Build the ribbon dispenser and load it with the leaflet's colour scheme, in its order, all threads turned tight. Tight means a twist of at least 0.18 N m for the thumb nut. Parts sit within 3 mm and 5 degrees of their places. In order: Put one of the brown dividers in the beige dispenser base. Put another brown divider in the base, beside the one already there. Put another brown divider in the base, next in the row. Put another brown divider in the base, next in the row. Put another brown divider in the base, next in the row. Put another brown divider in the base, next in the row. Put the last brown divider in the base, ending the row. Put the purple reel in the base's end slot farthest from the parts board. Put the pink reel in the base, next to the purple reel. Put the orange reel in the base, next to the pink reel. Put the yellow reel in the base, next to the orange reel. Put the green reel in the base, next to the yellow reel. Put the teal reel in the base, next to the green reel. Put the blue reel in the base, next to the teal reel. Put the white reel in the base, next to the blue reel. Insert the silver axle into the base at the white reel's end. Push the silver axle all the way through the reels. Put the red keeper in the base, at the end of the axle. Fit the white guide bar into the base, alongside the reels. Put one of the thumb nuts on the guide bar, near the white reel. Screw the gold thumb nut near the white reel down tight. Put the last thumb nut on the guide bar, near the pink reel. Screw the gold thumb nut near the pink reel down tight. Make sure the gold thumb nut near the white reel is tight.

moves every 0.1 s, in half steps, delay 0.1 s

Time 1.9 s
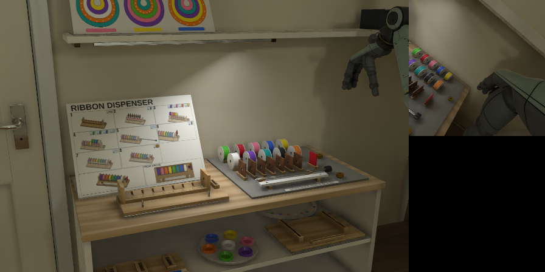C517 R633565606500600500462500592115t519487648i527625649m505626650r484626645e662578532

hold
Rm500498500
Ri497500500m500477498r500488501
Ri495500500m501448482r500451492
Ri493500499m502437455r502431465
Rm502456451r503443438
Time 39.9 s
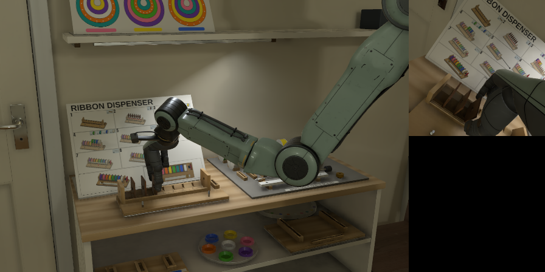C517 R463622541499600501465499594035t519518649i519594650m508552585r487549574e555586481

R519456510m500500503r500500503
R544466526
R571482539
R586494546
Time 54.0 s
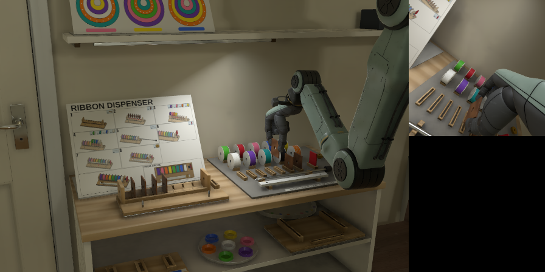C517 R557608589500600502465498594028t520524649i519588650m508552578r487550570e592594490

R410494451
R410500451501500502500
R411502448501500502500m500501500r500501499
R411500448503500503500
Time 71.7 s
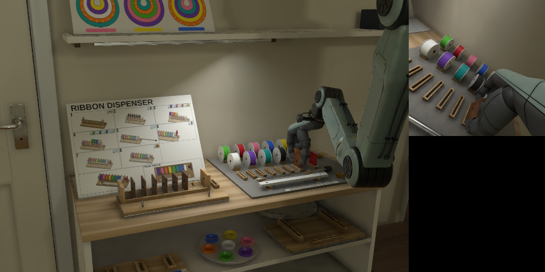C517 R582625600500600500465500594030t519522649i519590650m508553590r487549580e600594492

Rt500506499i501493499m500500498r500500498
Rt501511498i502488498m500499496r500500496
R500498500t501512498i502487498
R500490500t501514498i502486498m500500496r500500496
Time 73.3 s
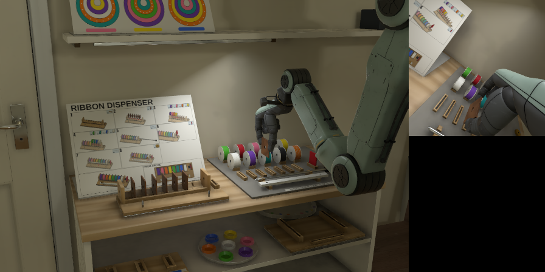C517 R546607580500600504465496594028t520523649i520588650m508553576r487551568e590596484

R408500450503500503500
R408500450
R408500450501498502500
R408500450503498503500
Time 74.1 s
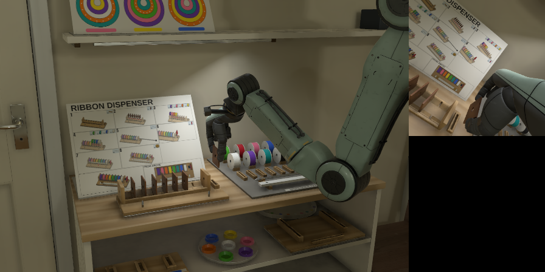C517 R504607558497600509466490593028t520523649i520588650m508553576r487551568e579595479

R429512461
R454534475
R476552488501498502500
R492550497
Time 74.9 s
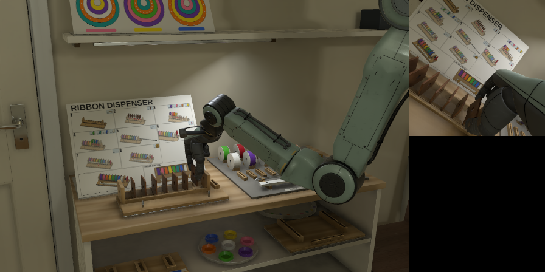C517 R493619552496599510465489593028t520523649i520588650m508553576r487551568e577595476

hold
R502500499
R502502499503500501500
R502504499
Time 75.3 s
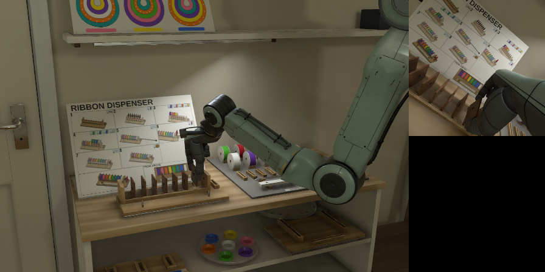C517 R493619552496599510465489593029t521524649i519588650m508554576r486552568e577595476

R502506499503498501500
R502508499
R501508497
R501506497
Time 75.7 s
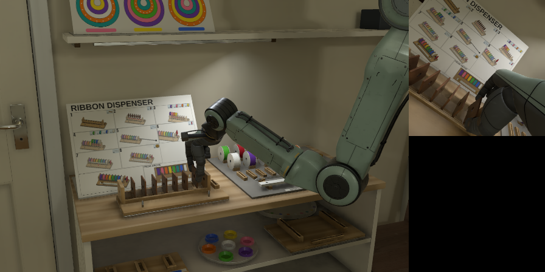C517 R493621552495599512464487593029t521524649i519588650m508554576r486552568e579596474

R500508500497500499500
R499508503493500498500
R498508505490500495500
R498510507490500495500
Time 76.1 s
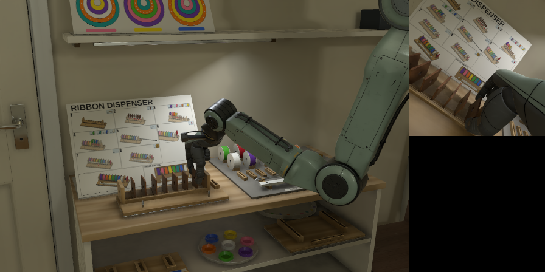C517 R493622552496600508464491593028t521524649i519589650m508554576r486552568e579595475

R498508507490500495500t500513497
R500504504492500497500
hold
R500500500
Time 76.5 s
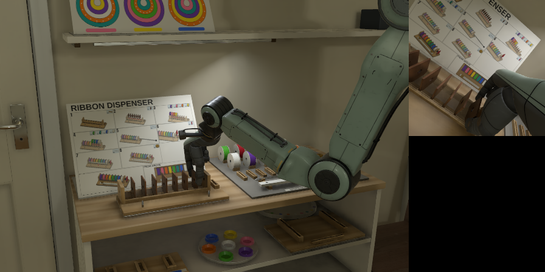C517 R493624553499600502464498593028t520524649i519588650m508554576r486552568e575594478

hold
Rt500510499i502489498
Rt500503500i500496500
Rt500499500i500501500
hold
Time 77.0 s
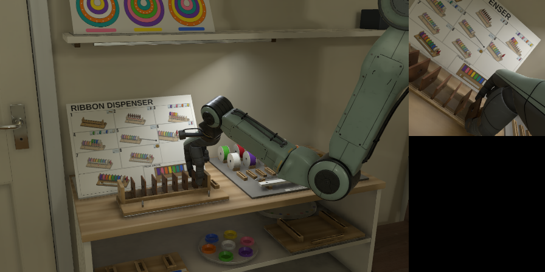C517 R493624553499600502464498593030t520522649i519589650m508554576r486552568e575594478

Ri500501500
Rt500499500i500501500
Rt500497500i500503500
hold
Rt500499500m500499503r500499503
Rm500498508r501498507
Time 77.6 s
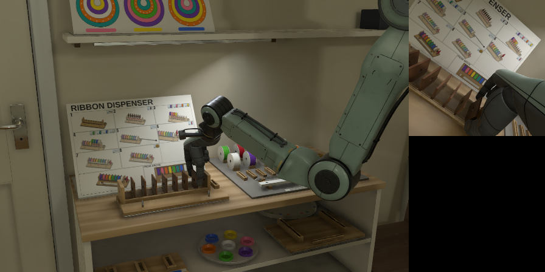C517 R493624553499600502464498593035t520519649i519593650m508554577r486551568e575594478

R500496500t500499500m500498509r501497508
R500482500i500501500m500500507r500498507
R500464500m500501505r500499505
R506456504m500501504
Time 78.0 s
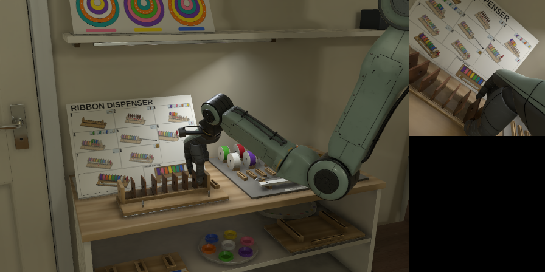C517 R493620553499600502464498593035t520519649i519594650m508552587r486548578e574594479

R516456513t500499500
R539468534498502501500t499495500i500504500r500500501
R562482555
R576496569499502498500t500497500
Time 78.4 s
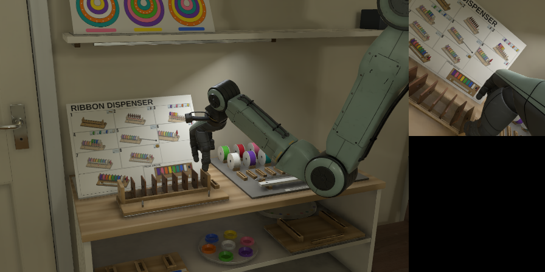C517 R499613558499600502465498594039t519516649i519596650m508553589r487548579e574593481

R579502572499502498500
R577506573497502499500
R574508576
R570506582
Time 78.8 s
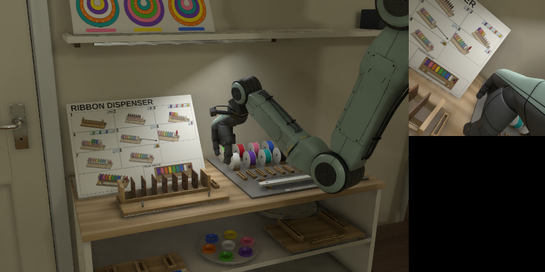C517 R516613574499600500466500594042t520514649i519598650m508553589r487548580e579593486

R567506584
R565506584
R559504587502502499500
R553506582
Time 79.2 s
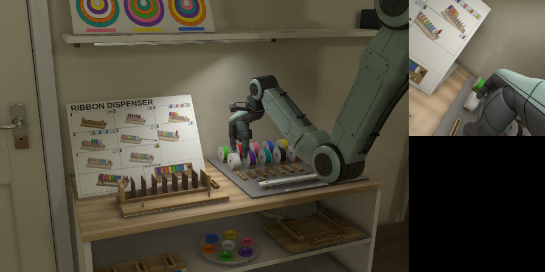C517 R531615593500600500466500594042t520514649i519598650m508553589r487548580e582591495

R545504573
R533502552
R519502531
R508500514
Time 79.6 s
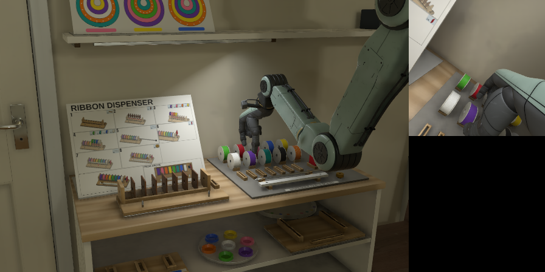C517 R541616608500600500466500594042t520514649i519598650m508553589r487548580e584587505

R501498504
hold
hold
R500514500t500501500i501499500
R499530498
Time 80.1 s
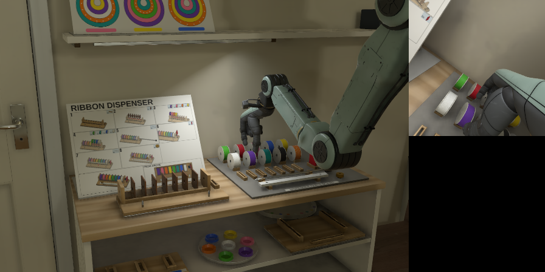C517 R541616608500600500466500594042t520514649i519598650m508553589r487548580e584587505

R499542498i500499500
R499548498t500502500i500498500
R500540500t500505500i500495500
R500526500
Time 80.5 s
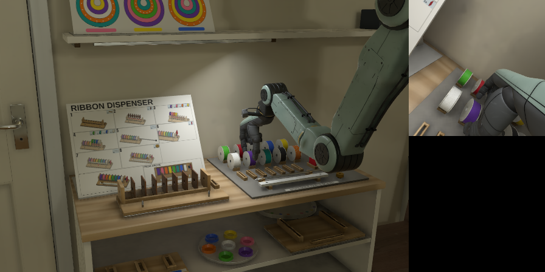C517 R541626608500600500466500594039t520516649i520596650m508553589r487548580e585589503

R500512500t500504500i500495500
R500504500t500501500i500498500
Rt500506499i500493499m500499498r500500498
Rt500511498i501489498m500499496r500500496
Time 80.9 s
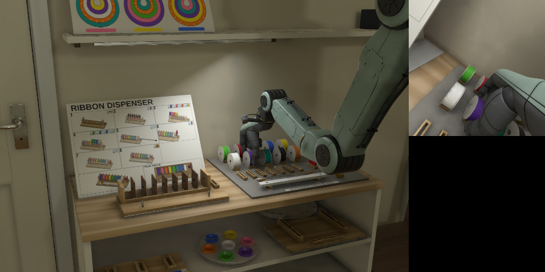C517 R541628608500600500466500594035t520519649i519592650m508553589r487548579e585589502

R500500500t501513498i502487498
R500494500t501514498i502487498m500500496r500500496
R500482500m500500496r500500497
R500456500t501513499m500500496r500500497
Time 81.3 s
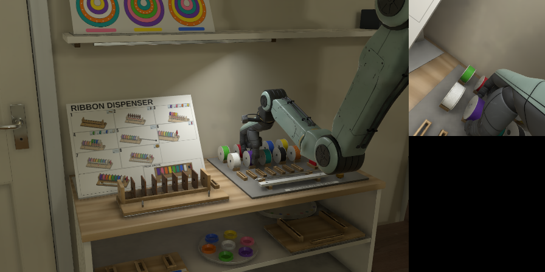C517 R541626608500600500466500594033t520520648i520591650m508552583r487548574e585589503

R500436500m500500496r500501497
R497428499
R495432491m500500496r500501497
R482444470497498499500
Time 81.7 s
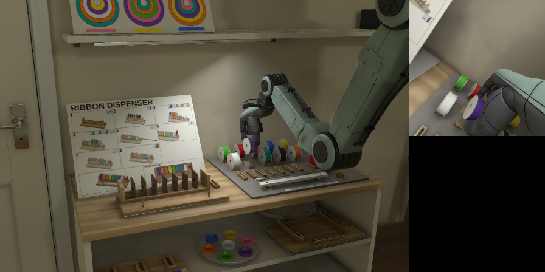C517 R541613608500600501466499594033t520519649i520591650m508552580r487549571e584587505

R466460446m500501497r500501497
R452478426
R443492415
R439498414m500501499r500502499
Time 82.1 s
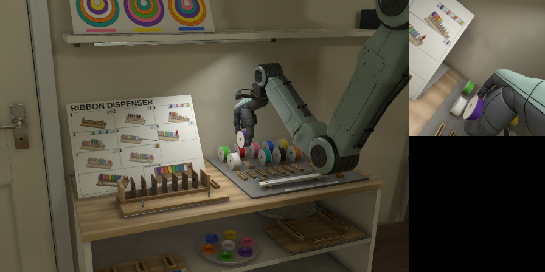C517 R531606592500600501466499594034t520519649i520591650m508553576r487550568e581590499

R435502420
R428502425
R421502430498498501500
R415500436
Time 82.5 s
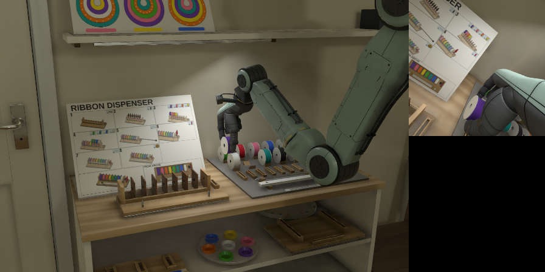C517 R515606576500600500465500594034t520519649i520591650m508554575r487552567e577591491

R413500441
R411500447
R410500449
R410500449
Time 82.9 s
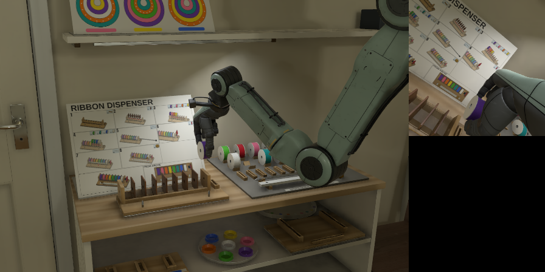C517 R495606563500600500465500594034t520519649i520591650m508554575r487552567e568590488

R410498449
R410498449
R410498449
R410498449
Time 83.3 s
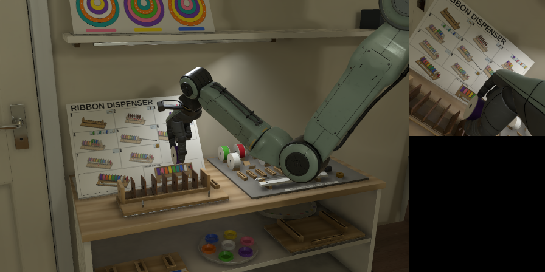C517 R475606552500600500465500594034t520519649i520591650m508554575r487552567e557585486

R410500449
R410500449
R411500448
R420506454
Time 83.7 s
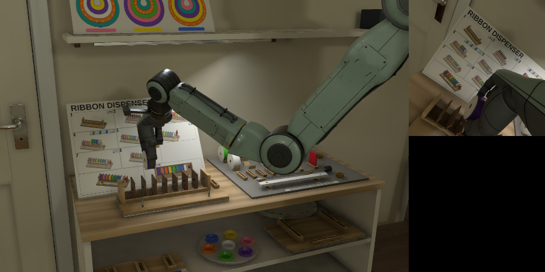C517 R454606541500600500465500594034t520519649i520591650m508554575r487552567e544578484

R432512462
R456518474
R480520488
R495512498
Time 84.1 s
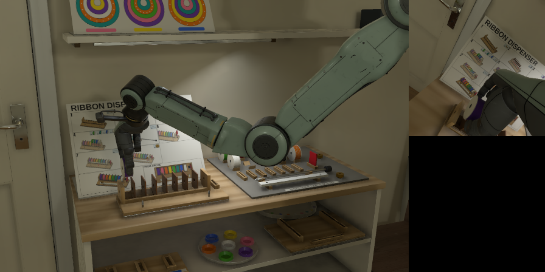C517 R444609535501600500465500594034t520519649i520591650m508554575r487552567e537574482

R500504500
hold
hold
R502506499
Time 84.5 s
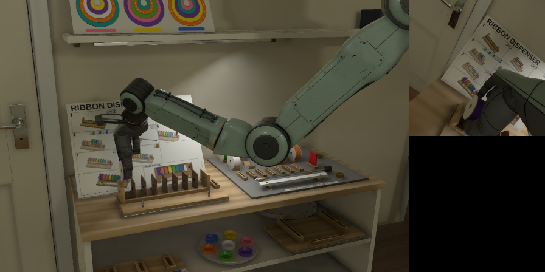C517 R444610534500600500465500594034t520519649i520591650m508554575r487552567e538574481

R502512499
R503516501
R503518501
R503524501
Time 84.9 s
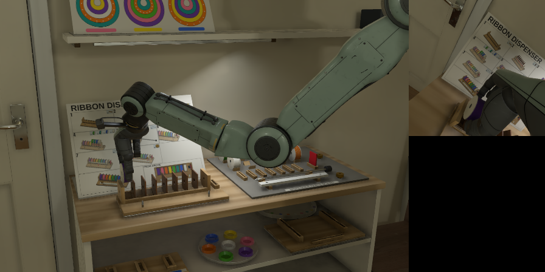C517 R444613534500600500465500594034t520519649i520591650m508554575r487552567e538575481

R502534499
R502542499
R500546500
R500538500
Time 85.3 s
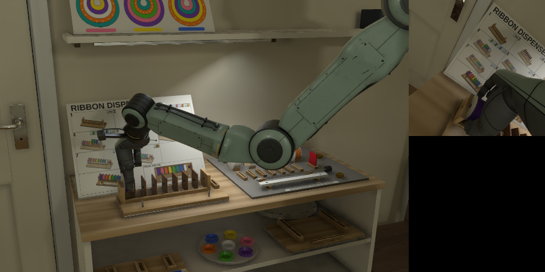C517 R444622534500600500465500594034t520519649i520591650m508554575r487552567e540576481

R500526500t501510499i500490499
R500512500t500503500i500497500
Rt500499500i501500500
Ri501500500
